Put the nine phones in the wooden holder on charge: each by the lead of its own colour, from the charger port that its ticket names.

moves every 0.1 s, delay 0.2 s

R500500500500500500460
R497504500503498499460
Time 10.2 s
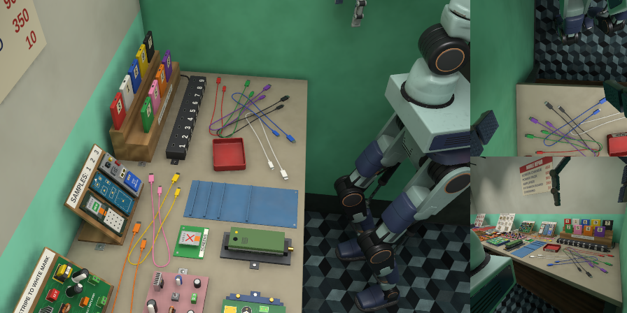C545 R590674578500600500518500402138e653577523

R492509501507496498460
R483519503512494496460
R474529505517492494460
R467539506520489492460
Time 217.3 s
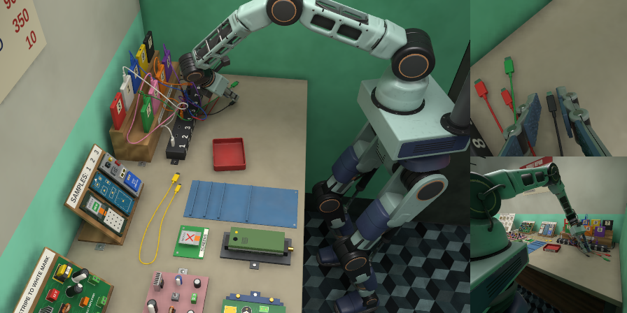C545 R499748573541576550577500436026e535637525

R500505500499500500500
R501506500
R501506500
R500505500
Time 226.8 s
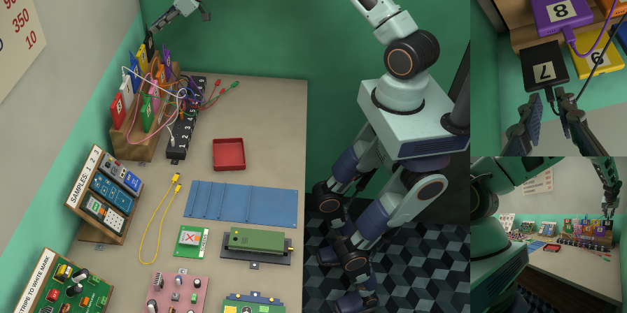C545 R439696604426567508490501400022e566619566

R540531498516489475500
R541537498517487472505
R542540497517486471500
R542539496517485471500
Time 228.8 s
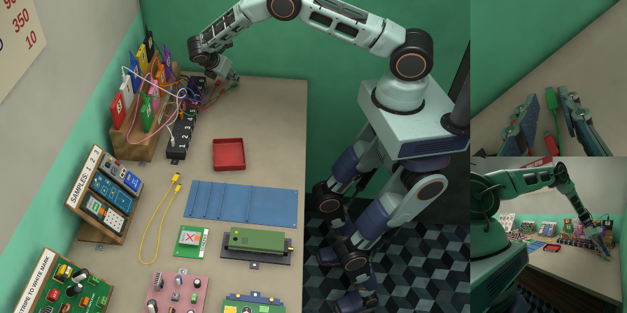C545 R500748600537577552582500442030e537639536

R502504502
R503505502
R502505501
R501505501
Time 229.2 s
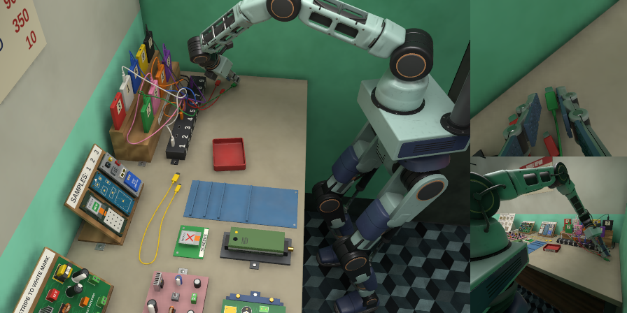C545 R501749600537577552582500442026e537640536

R500506501
R499506500
R499505500
R500505499
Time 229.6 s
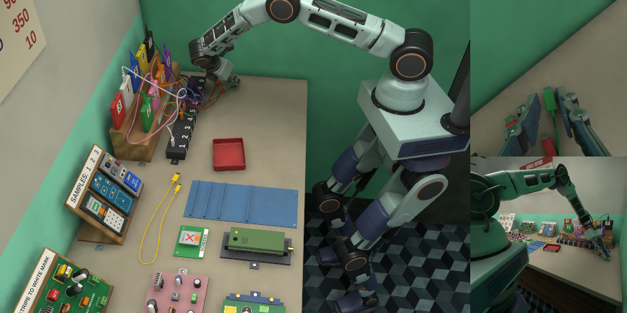C545 R501752600537577552582500442026e537641537

R501506500
R500507500
R500500500
hold
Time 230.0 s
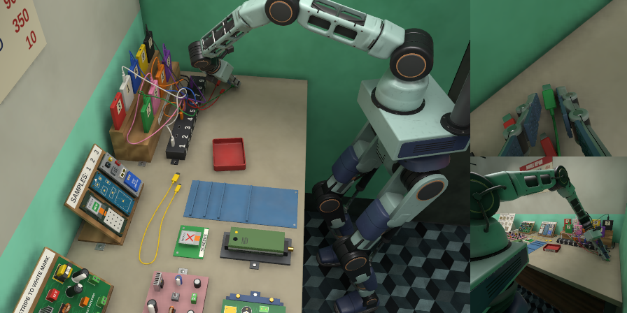C545 R501753600537576553582500442026e536643537

hold
hold
hold
hold
R500501500500499500500
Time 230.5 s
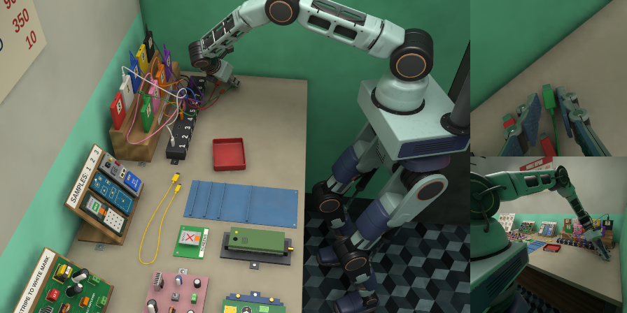C545 R501753600537577552582500442026e536643537

R500502500500499500474
hold
hold
hold
R500502501
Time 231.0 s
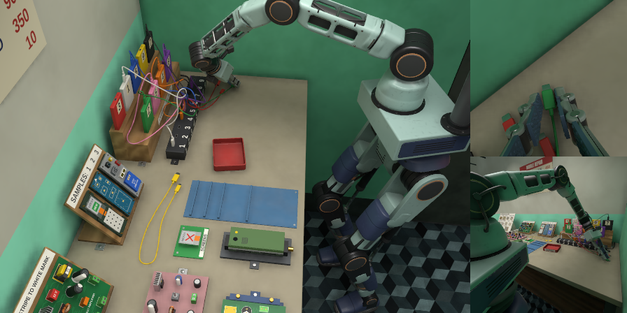C545 R501753600537577553582500443016e536643536

hold
R499501501
R499496501
R500490501
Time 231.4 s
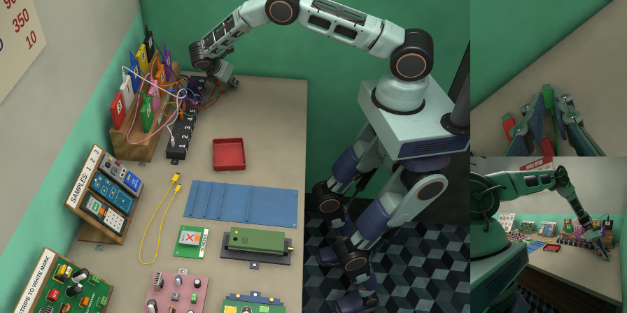C545 R501753600537577553582500443015e536643536

R501482500
R500479500
R500486500
R500495500
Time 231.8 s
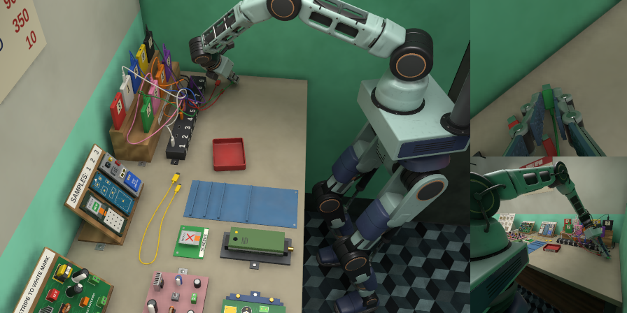C545 R501748600536577553582500443015e537639536

hold
hold
R499492493499502505500
R499485484498504511500
R498483473495506521500
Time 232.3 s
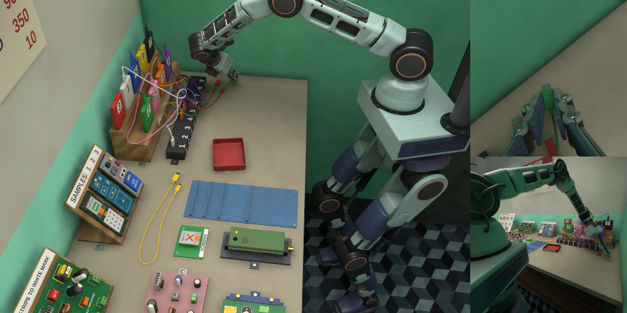C545 R501746600537577553582500443015e538637536

R498488465493509528500
R498491460490512531500
R497493457487513531500
R496493454484514531500
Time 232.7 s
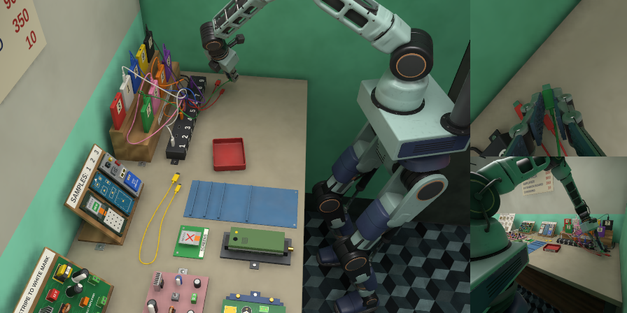C545 R500740590517587546574519436015e546618532

R494494451482514530500
R490494450482513527500
R485494449483513524500
R479494451484512522500
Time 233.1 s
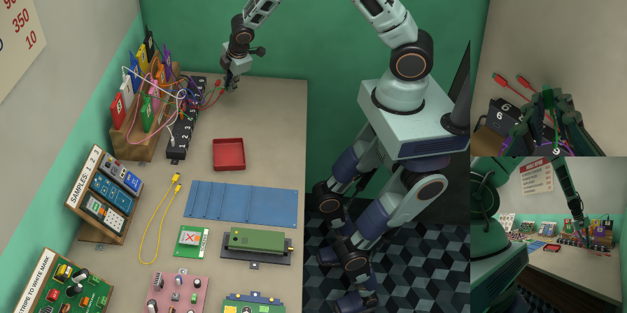C545 R498737570481595527546533417015e560601530

R474495453486512521500
R469495456488512519500
R466496458489511518500
R464497460490510518500
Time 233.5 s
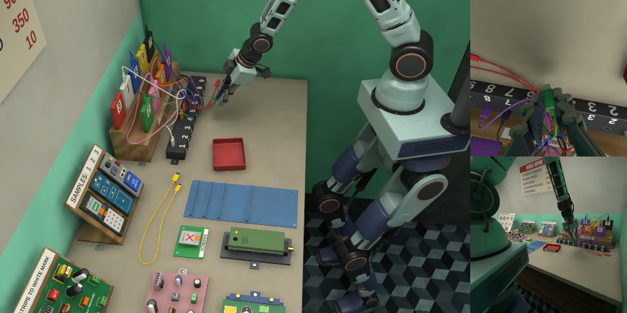C545 R490734549453587512518523404015e564597527

R464498462490510518500
R463502464491509516500
R464506469492507514500
R471511478494505510500
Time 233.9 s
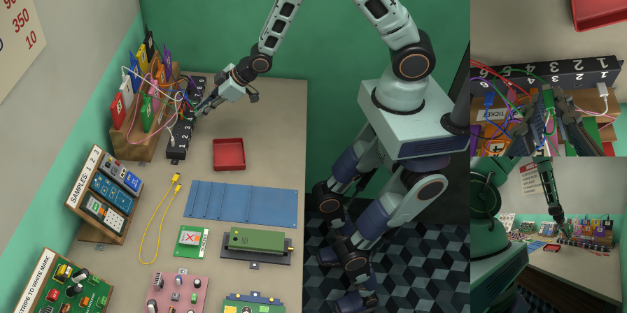C545 R474732532433574509497510401015e557601518

R480513488496502505500
R490508495
hold
hold
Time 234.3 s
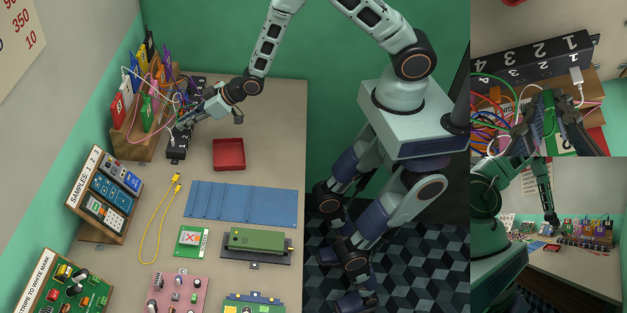C545 R463736522424565510488501401015e548610514

hold
R500506501499500500500
R499510502
R499509501499500500500
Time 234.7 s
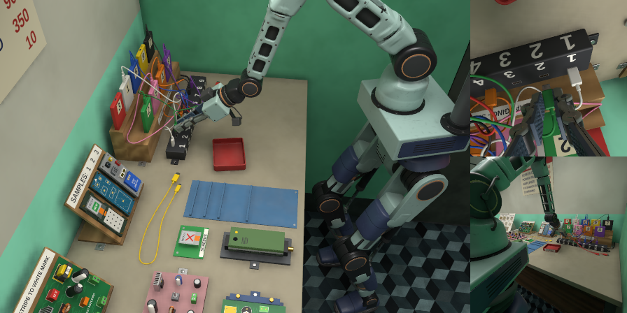C545 R461737522424564509488500401015e548611514

R500505500
R500504500
R500505500
R500506500
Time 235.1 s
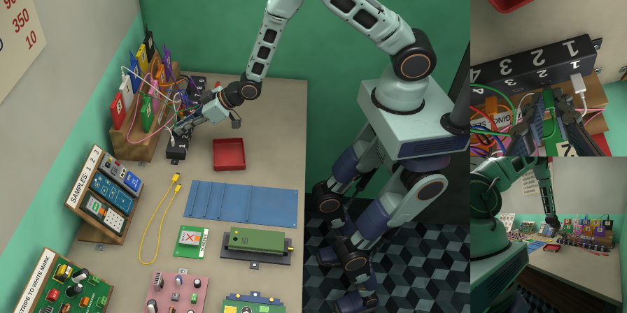C545 R461740522424564508488498401015e546614516

R501507500
R501511500
R501514500
R501515501
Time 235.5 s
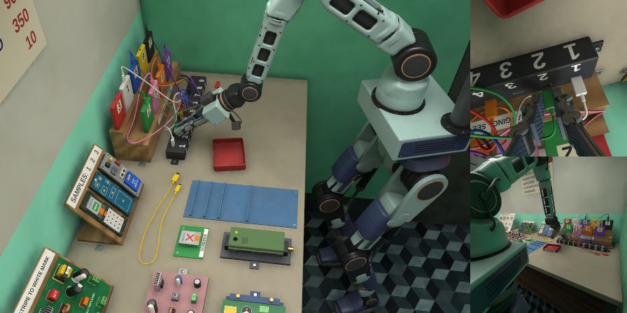C545 R461742522423563508488498401015e545615516

R501517501
R502518500
R502515500
hold
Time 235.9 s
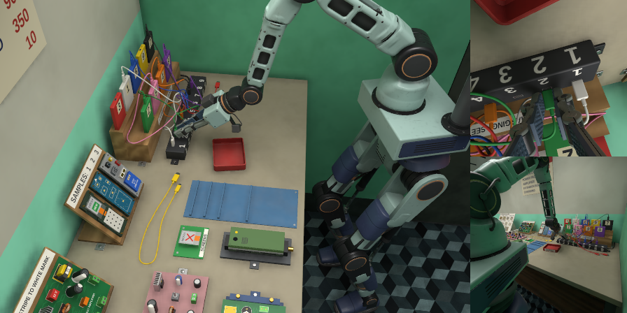C545 R461744522422562508489498401015e543617516

R502514501
R502510501
R502506501
R502503501
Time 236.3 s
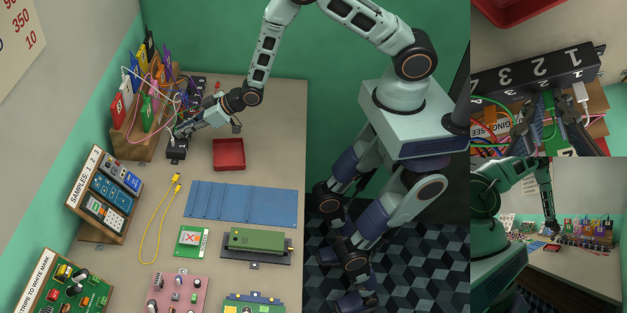C545 R461744522421561508489498401015e543618516

R501500501
R501499501
R501498501
hold
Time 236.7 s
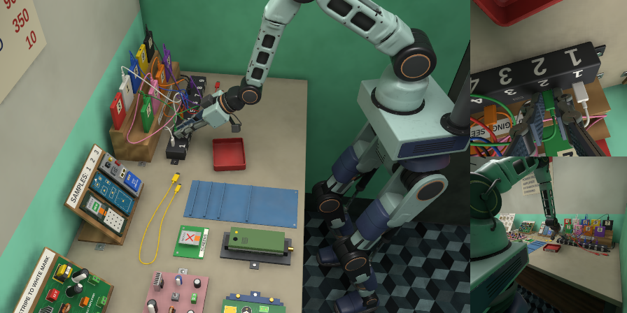C545 R461744522423563508489498401015e544617516

hold
R500500500
hold
hold
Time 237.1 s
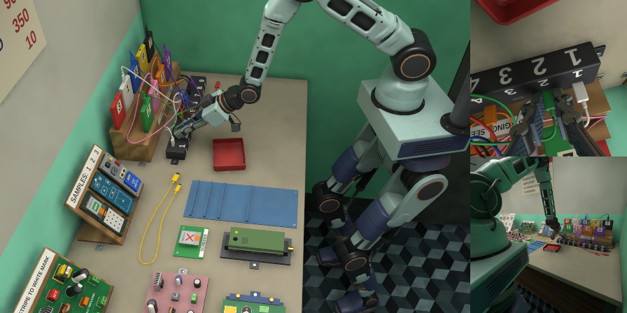C545 R460744522424564508489498401015e544616516

hold
R501500500500500500510
hold
hold
hold
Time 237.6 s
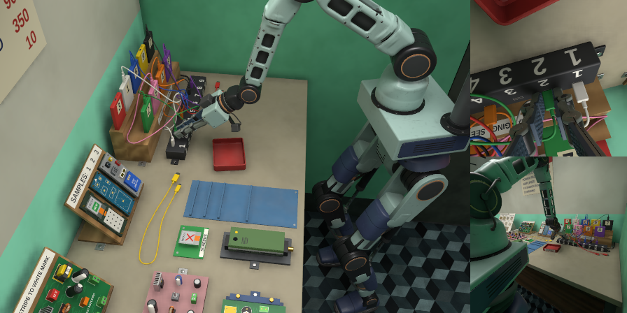C545 R460744522424564508488498401015e544616515

R503496500
R510488500501500499500
R519481503504498497500
R526478508509494494500
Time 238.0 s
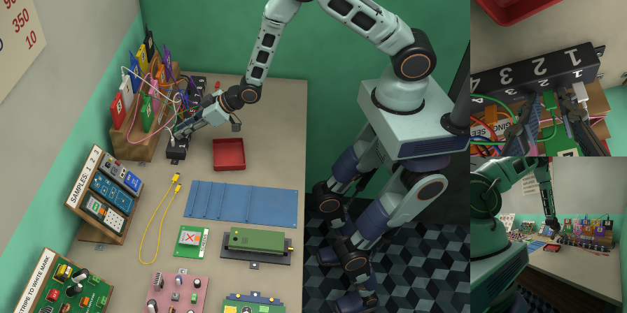C545 R461743522424564508488498401025e545616515

R528482519515489490500
R527492532520483485500
R526500544523479480503
R524503553524475477500
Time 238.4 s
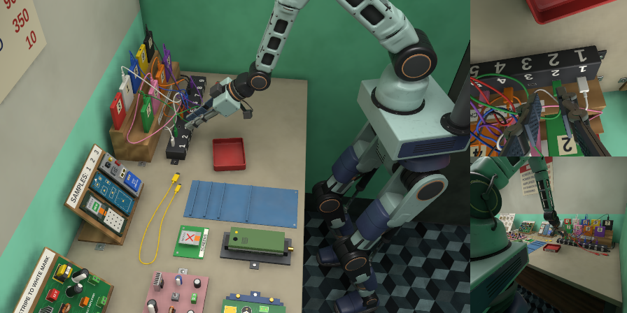C545 R471735526429569510498512401025e553605513

R520502557524473477503
R518501562524473476500
R515499561523473475500
R512497560522473475500
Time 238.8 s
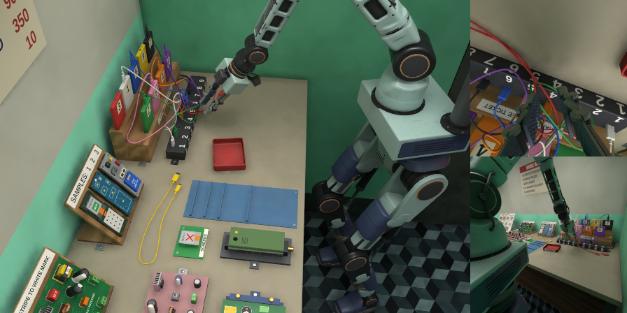C545 R482735547449585515541539417028e558600520

R509499559523475475500
R505502555524476476503
R500505548525478477500
R497509543525481477500
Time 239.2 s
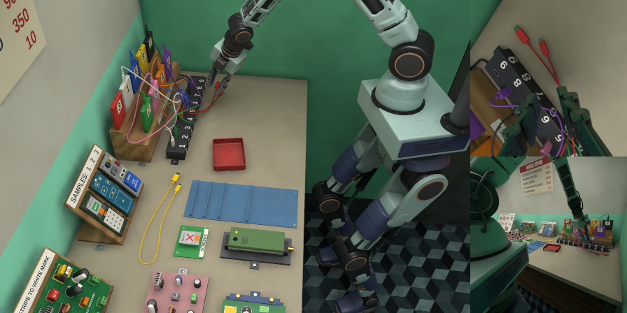C545 R487734573474592529582537456028e559603534

R496514536523483479500
R496519528519486482500
R497522519514490487500
R498523508508495493500
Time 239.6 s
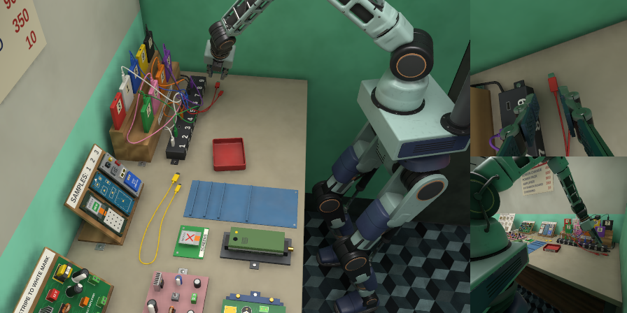C545 R487737591491585552598517489031e548615531

R500520502503498497500
R500511500501499499500
hold
hold
